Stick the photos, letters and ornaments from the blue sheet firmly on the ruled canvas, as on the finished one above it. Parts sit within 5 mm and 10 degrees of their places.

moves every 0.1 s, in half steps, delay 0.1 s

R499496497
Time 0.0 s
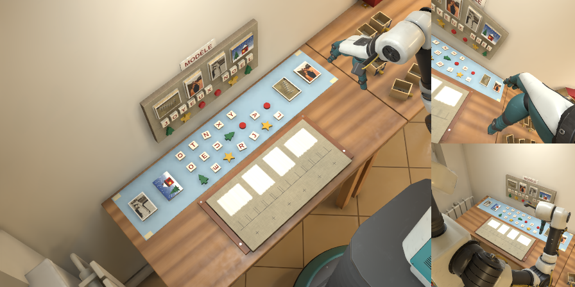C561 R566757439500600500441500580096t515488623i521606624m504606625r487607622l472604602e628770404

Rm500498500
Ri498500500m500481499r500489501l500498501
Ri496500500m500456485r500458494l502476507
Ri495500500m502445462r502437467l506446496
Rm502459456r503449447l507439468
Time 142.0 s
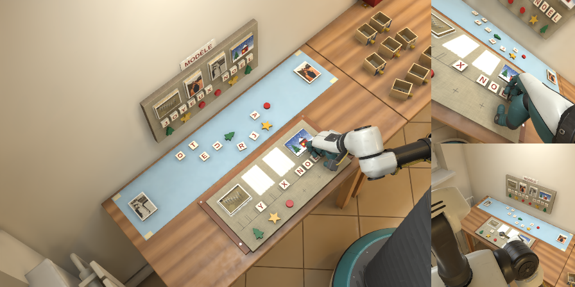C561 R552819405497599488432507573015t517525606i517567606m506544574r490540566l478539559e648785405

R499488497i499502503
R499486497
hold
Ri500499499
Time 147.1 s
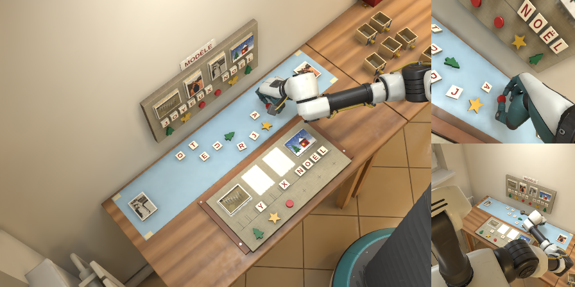C561 R518815451500600500429500570007t518531606i518563608m507544566r491540559l479540554e617766436

R534474388500452500500i501496498m500501499r499502499l500501499
R536482385500448500500t501505498i501495498m500501498
R537490383499444497500t501506497i501494497r500501498l500501498
R534494384499444497500m500500498
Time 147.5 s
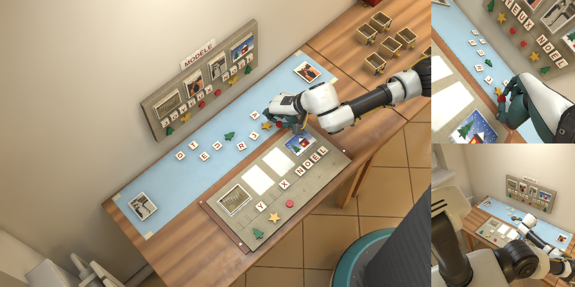C561 R524810429499600501411499545008t517531607i518563608m507545565r490542558l478541553e625765438

R531498385498444499500t500507497
R534502384498446499500r500501499
R533508386500452500500
R531512389500456500500t501506497
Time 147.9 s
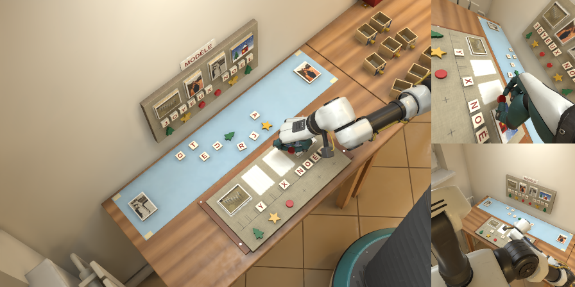C561 R531809407500600500400500509007t517531607i518563608m507545563r490543557l478542551e631774429

R528516403500466500500t501505498i501495498m500501499
R522518423500476500500t501504498i501496498
R516524445498484499500t501503499i501497499m500500501r500499501l501500501
R510524465498490499500m500499503r500499502l501499501
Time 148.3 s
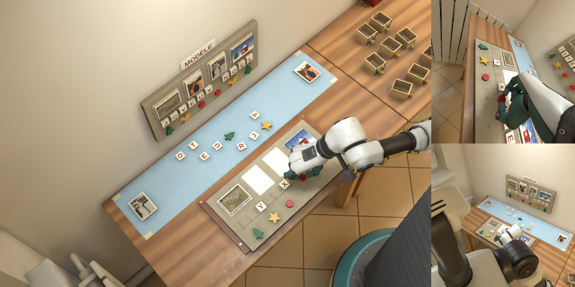C561 R537813387500600501401500484008t517531607i518563608m507545563r490543556l478542551e636787407

R505516482i500497499l501499502
Rt500503498m500499502r500499502
hold
hold
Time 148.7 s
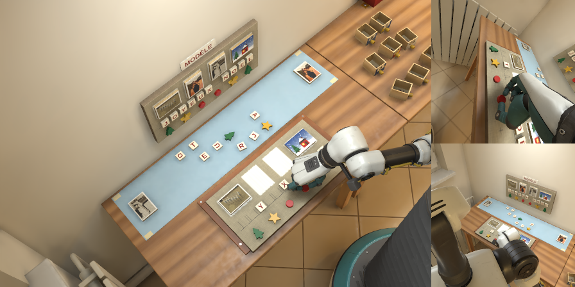C561 R538816383500600500402500480007t518531607i518563608m507544565r490542558l479541553e637789400

R499508497504500502500
R501518498
R501518498504500500500
R500510500
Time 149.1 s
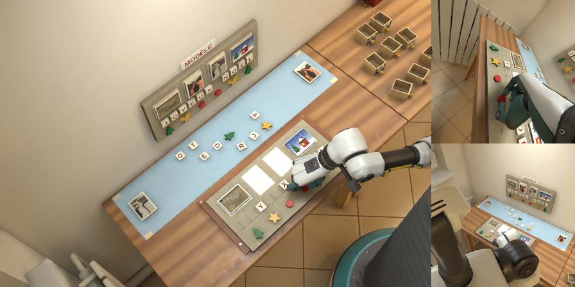C561 R538818383499600501402500480007t518531606i518563608m507544566r490541559l479541553e638789398

R498504499
hold
hold
Rt500502499m500500501
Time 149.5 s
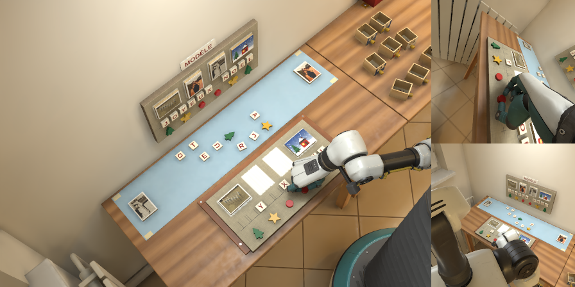C561 R538820383500600502402500480007t518531606i518563608m507544566r490541559l479541553e638789397

Rt500501500i500499500
Rt500499500i500501500m500500499
Rt500497500i500504500m500500499
Rt500496500
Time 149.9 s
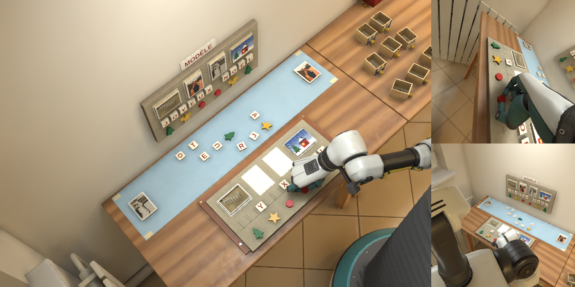C561 R538820383500600502402500480008t518530606i518563608m507544566r490541559l479541553e638789397

Ri500504500m500500502r500500501l500500501
Rm500500505r500500503l500500503
Ri500501500m500500506r500500504
R501496498m500500506l500500503
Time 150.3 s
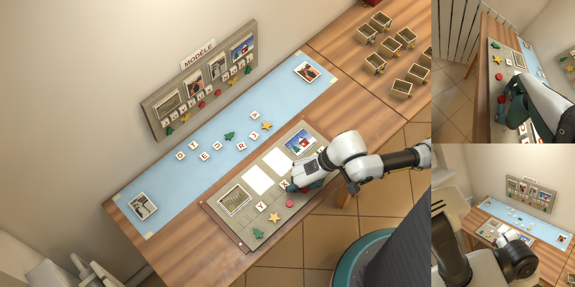C561 R538820383500600502402500480014t518527607i518568608m507544569r490541561l479540555e638789397

R501490498500500496500
R505486498502500492500r500500502l500500502
R516486500503500490500
R529492502503500490500l500499501
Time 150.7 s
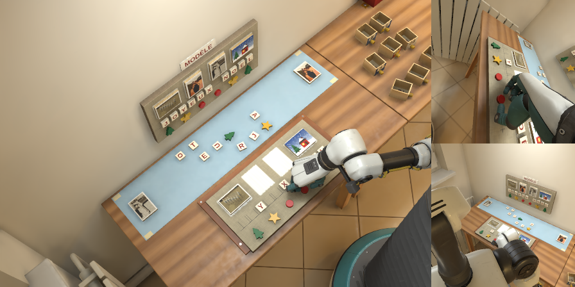C561 R539818383503600503402504480014t518527607i518568608m507544574r490541564l478540558e637789398

R524496502m500500501r500499501
R510500499
R501506498501500498500r500499501l501499501
R499510497
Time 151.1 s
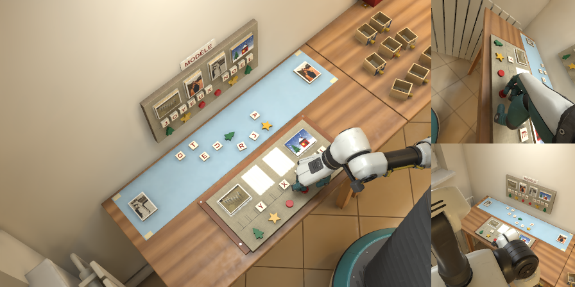C561 R543818384506600504402507480014t518527607i518568608m507544574r490540565l478539559e639789398

R498512499
R501516498i499500500
Ri499501501
Ri499502502
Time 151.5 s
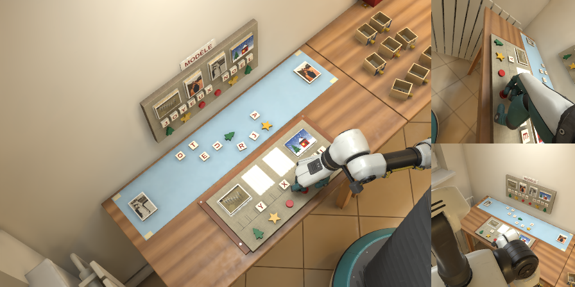C561 R542819383506600504402506480013t518527607i518565605m507544574r490540566l479539560e639789398

R504506500i499502503
R504500500i499503504
R503492499
R503488499
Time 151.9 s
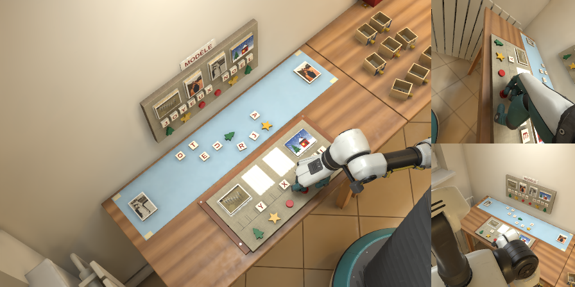C561 R543819383506600504402507480013t518527607i517567607m507544574r490540566l479539560e639789398

R500490500i499502502
Ri500500499
R499496497i500499499
hold
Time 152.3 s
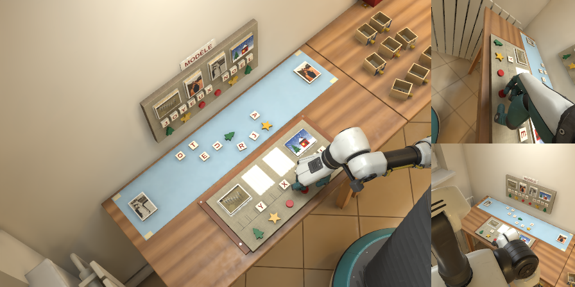C561 R543818384507600504402508480014t518527607i517568609m507544574r490540566l479539560e638789398

Ri500499499
R497490501t499492501i500507499
R492474507500498500500i499507499
R478462524500492500500t499494500
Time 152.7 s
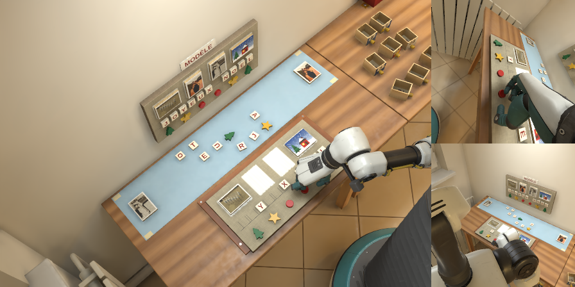C561 R543817384507600504402508480019t517523607i517571608m507544574r490540566l479539560e638789398

R459462546497484501500
R444472565497474501500
R435482576497466501500
R432490583499460502500
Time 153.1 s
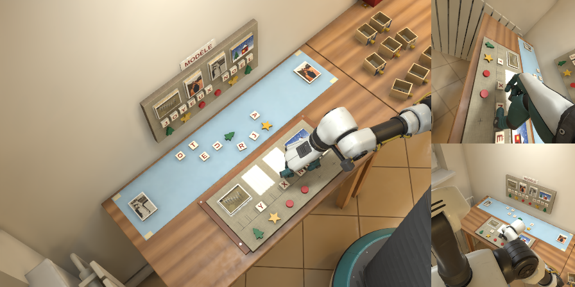C561 R534811394506600504406507467025t517519607i516575607m507544574r490540566l479539560e630780420

R426498589497454501500
R422506592496452503500
R423512590496454503500
R428518586496458503500
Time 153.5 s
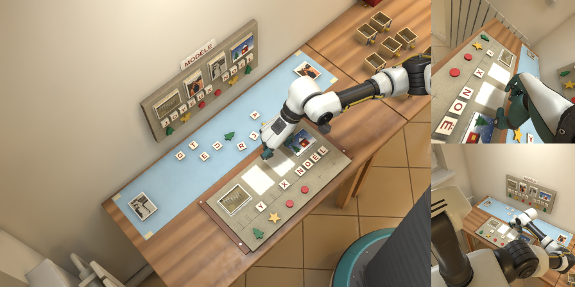C561 R519811413504600504421506439025t517519607i516575607m507544574r490540566l479539560e616763438

R436522575498464504500
R447526564499470502500
R461530547499480502500
R476530528500488500500
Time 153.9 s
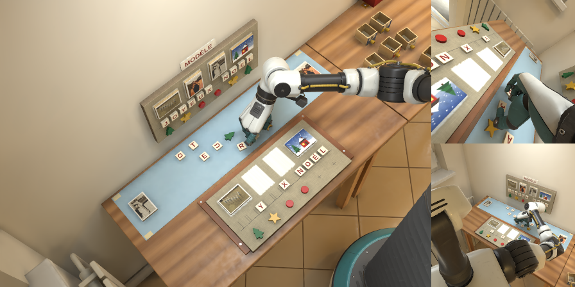C561 R506817428503600503437504422025t517519607i516575607m507544574r490540566l479539560e598763432

R491522513502494501500
hold
hold
hold
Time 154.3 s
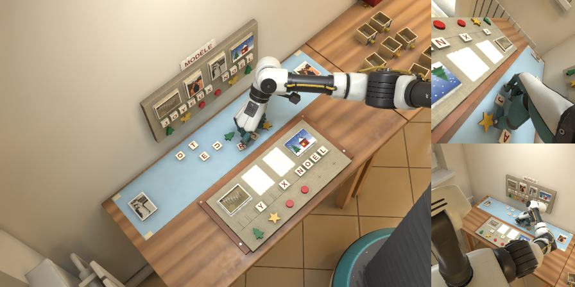C561 R504821430502600503440503420025t517519607i516575607m507544574r490540566l479539560e590762426

hold
hold
R505496498
hold
hold
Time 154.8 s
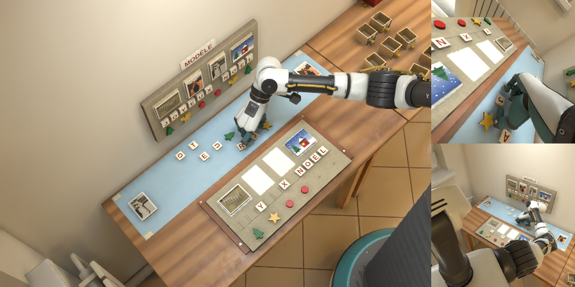C561 R504821430502600503440503420025t517519607i516575607m507544574r490540566l479539560e591762427

hold
R501506498t500504499i500495500
R501516498
R501518498t500504500
R501510498i500495500
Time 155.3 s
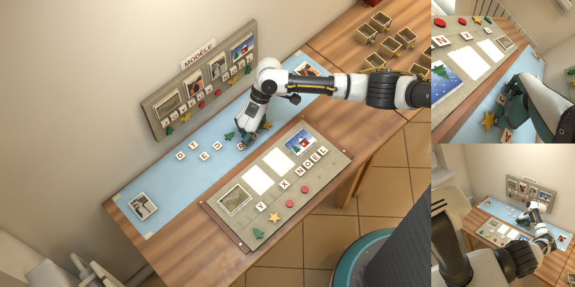C561 R504823430502600503440503420020t517522606i517571607m507544574r490540566l479539560e590763426

R501502498t501503500i501495500
Ri501495500
R503498499t501503500i500501500
Rt500503500
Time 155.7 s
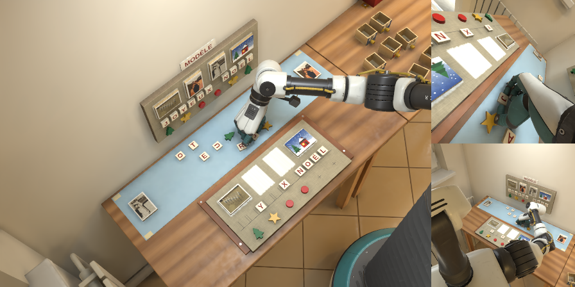C561 R504824430502600503440503420014t517525606i518566608m507544574r490540566l479539560e590763425

Rt500503500i499502500
Rt500503500
Rt500503500
Rt500503500
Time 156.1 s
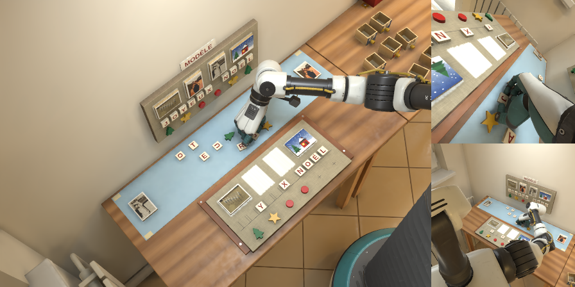C561 R504825431502600503440503420012t517529606i517568608m507544574r490540566l479539560e590763425

R504494497
R504490497t500498500i500499500
R503486499t500500499i500496499m500500499r500500499l500501499
R502482496t500503498i501494498m500500497r500500497l500500497
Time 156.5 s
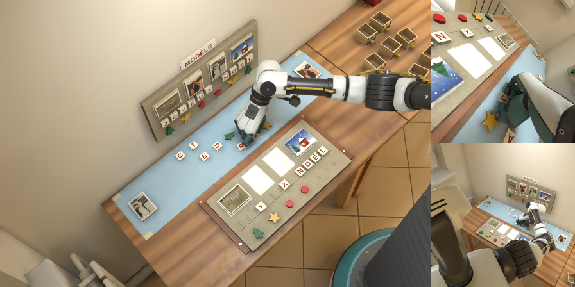C561 R504824430502600503440503420010t517530606i517567608m507544574r490540566l479539560e590763425

R500470491t501505498i501494498l501500497
R500458479500502500500t501506498i501495498m500500497r500500497l501500497
R497450455500504500500i500497499m500500497r500500497l501501497
R495450426500504500500t500499502i500498502m500500503r500500503l500500503
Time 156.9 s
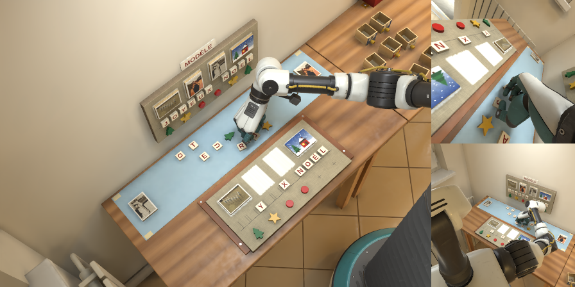C561 R504818428502600503439504421002t518535604i518561606m507544571r491540562l479539556e591762427

R489456400499506502500t499499502i500498502
R492472423497506501500t499501502i500497502
R497488464t499503501i500496501l500500501
Rt500504500i501495500
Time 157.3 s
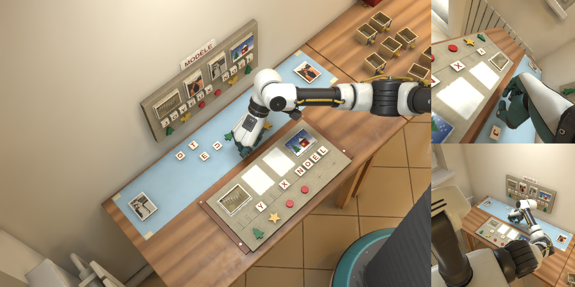C561 R502811413502600502436503423000t517535607i518558608m507543574r491540566l479539559e593767423

R502498501500500500500i500495500
Ri501495500
Rt500502500
R503496499t500493500i499509500
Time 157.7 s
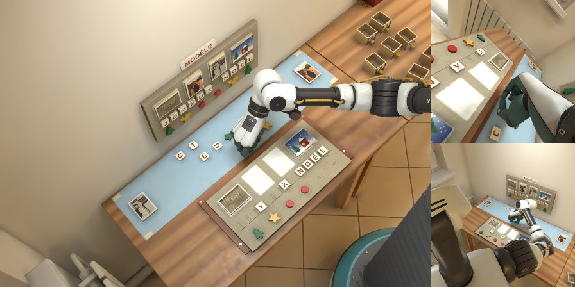C561 R502812413502600502436503423000t517539606i519553608m507543574r491540566l479539559e593767423

R504496509t499481501i498518499
R506498519t499482500i497519499
R507502529i498514500
R507504533t500495499i499507500
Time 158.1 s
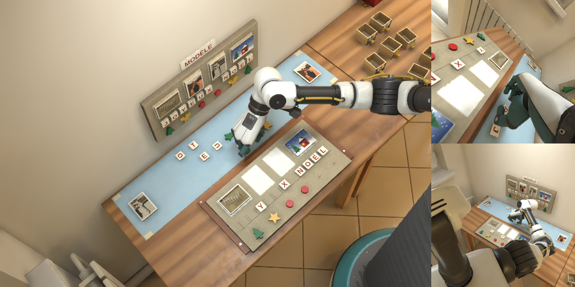C561 R502812415502600502436503423020t517522607i517570608m507544574r491540566l479539559e593766424

R507504541500498500500
R509506542t500499500
R508512543503498499500
R509518537
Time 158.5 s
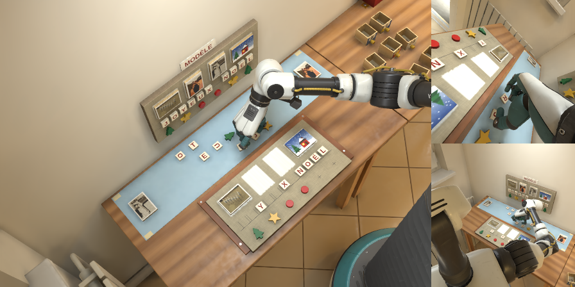C561 R503814424502600502437503422025t517519606i516575608m507544574r491540566l479539559e594763427

R507518529
R505518523500498500500
R503518515
R505516507
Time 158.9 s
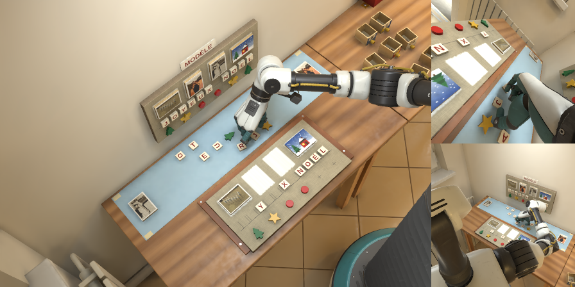C561 R504818430502600502438503422025t517519607i516575608m507544574r491540566l479539559e593762428

R504508502
hold
hold
R504498497
R502508496
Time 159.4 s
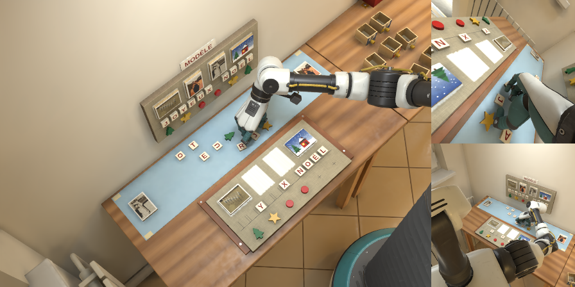C561 R504821431502600503438503421025t517519607i516575608m507544574r491540566l479539559e592762427

R502518496
R502518496
R504514497
hold
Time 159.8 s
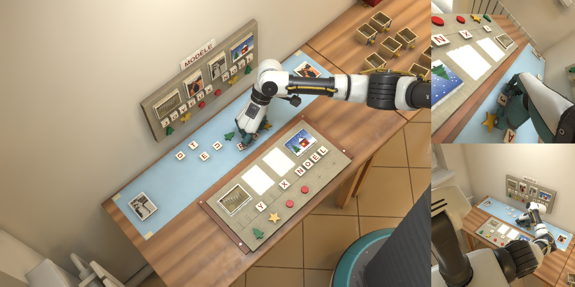C561 R504824430502600503438504421025t517519606i516575608m507544574r491540566l479539559e591763426

hold
hold
Rt501504501i501495500
R504500497500502500500
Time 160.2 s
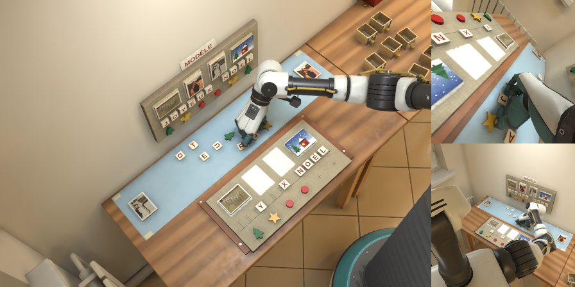C561 R504824430502600503438504421024t516520606i516575608m507544574r491540566l479539559e591763425

Ri501495500
Rt501502500i500495500
Rt501503500i500495500
Ri500495500
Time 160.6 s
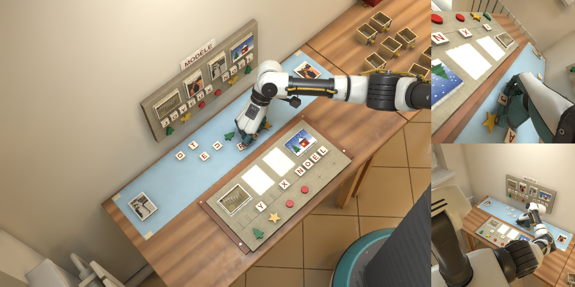C561 R504824430503600503438504422017t516524606i517568608m507544574r491540566l479539559e591763426

Rt502503500i501495500
Rt502503500i501495500
Rt502504500i501495500
Rt501499500i500499500
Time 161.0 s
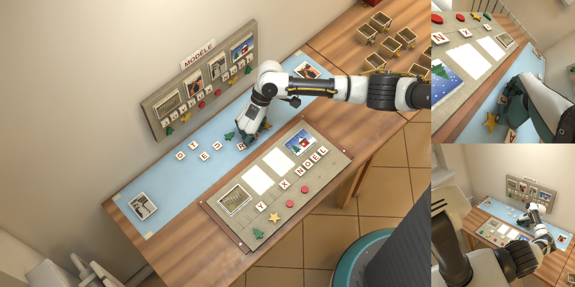C561 R504824430503600503438504422011t516527606i518562608m507544574r491540566l479539559e591763426

Rt501502499i500498498m500500499r500500499
Rt501503499i500497498m500500497r500500497l500500498
R504496497t501504499i500496498
R504492497i501495498m500500497r500500497l500500497
R502488496i501494498m500500497r500500497
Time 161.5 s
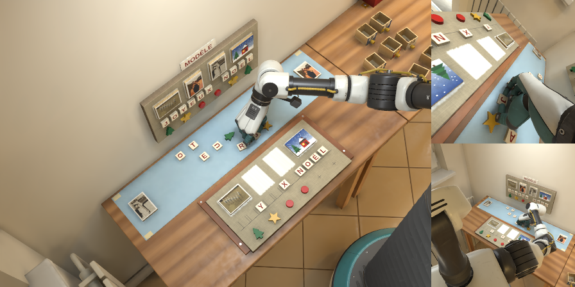C561 R505824431503600503438504422010t516528606i518563608m507544571r491540563l479539558e591763426

R502482496t501503498i501493496m500500497l501501498
R500468491t500502498i501493497m500500497r499500497l501501498
R499456481499502502500t499501499i501495498m500500497r499501498l500501498
R495448454
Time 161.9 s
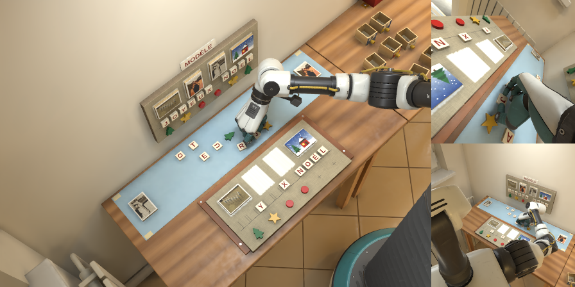C561 R504820429502600503438504422010t518528607i518563608m507544568r490540560l479540555e592763427

R492450427500504500500r500502499
R489456400500506500500r500501500
R486466383499508502500
R486478376499510502500
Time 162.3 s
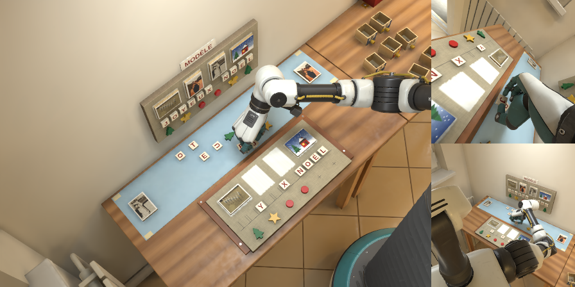C561 R502812414502600503435503424010t517528607i518563608m507544566r490542559l478540554e594766425

R485484373497510501500
R484492375497510501500
R483496377499510502500
R483504377499510502500
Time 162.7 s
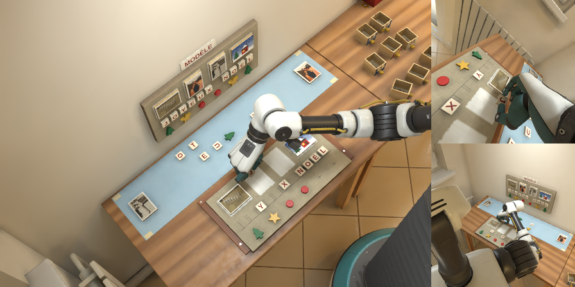C561 R499810389501600501430502429010t517528607i518563608m507544566r490541559l478540554e592775409

R485508382499508502500
R489514396499506502500
R491518413499504502500
R494522440
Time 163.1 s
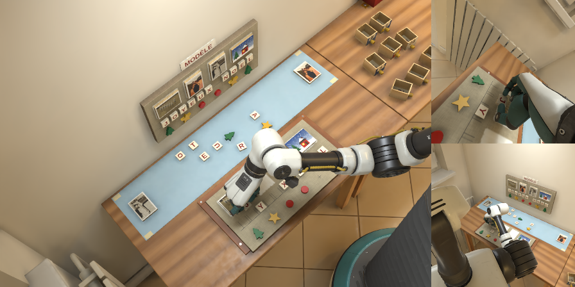C561 R495812367501600500426501433010t517528607i518563608m507544566r490541559l478540554e589780387

R497524460499502502500
R499514481
hold
R501496498
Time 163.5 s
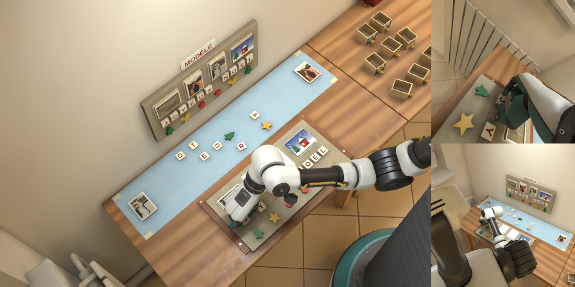C561 R494816360500600500425500434010t517528607i518563608m507544566r490541559l478540554e589781378

hold
hold
R501502498491500491500
R498506499482500483500
R496508503476500478500
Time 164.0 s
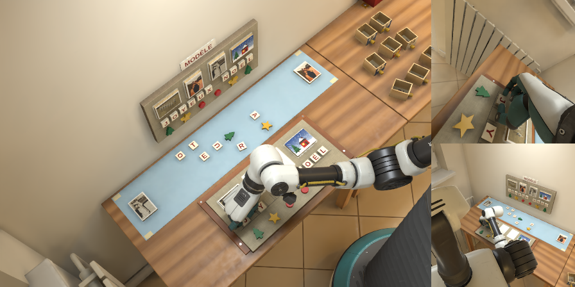C561 R494817359504600496425500433010t517528607i518563608m507544566r490541559l478540554e588780379

R499508502476500478500
R500508500483500486500
R503508499
R504504497
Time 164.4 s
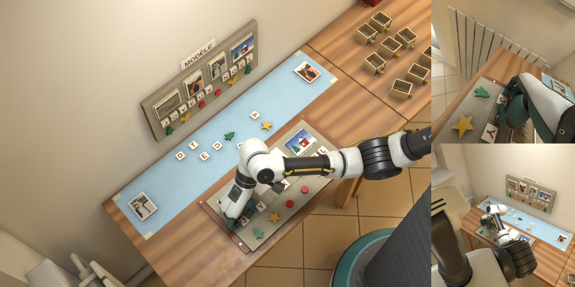C561 R494819359516597482425500433010t517528607i518563608m507544566r490541559l478540554e583776384

hold
Rt499501498m500500501
hold
hold
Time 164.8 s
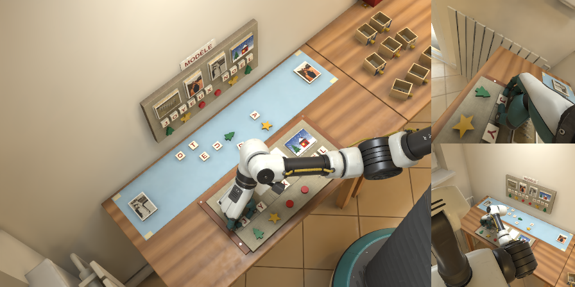C561 R494820359516597482425500434010t517528607i518563608m507544567r490541559l478540554e583776384

Rt500501499i500498499
Rt500500501i500500501m500500499
Rt500498500i500502500
Rt500495501i500505500
Rt500497500
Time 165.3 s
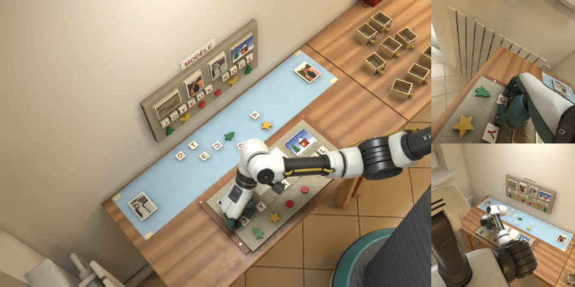C561 R494820359515597482425500434011t516527607i518563609m507544566r490541559l478540554e583776384

Rt500499500i499505500m500500503r500500502l500500502
Rm500500505l501498503
Rt501501499i500501499m500500506
R503492499504498502500m499500505r500500502l501499503
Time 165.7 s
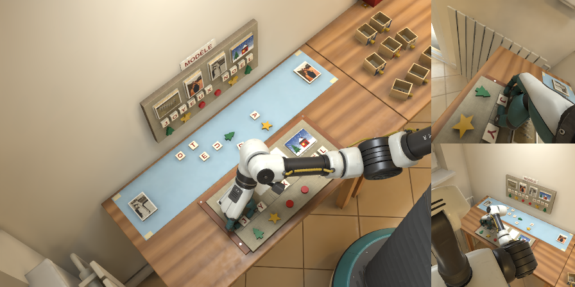C561 R494820359516597482425500434017t516524607i517569608m507543569r490541561l478540556e583776384

R504486500510498503500l500500503
R508482502519498508500r500500502
R515484506524500511500m500500501r500500502
R519490511526500512500r500500502
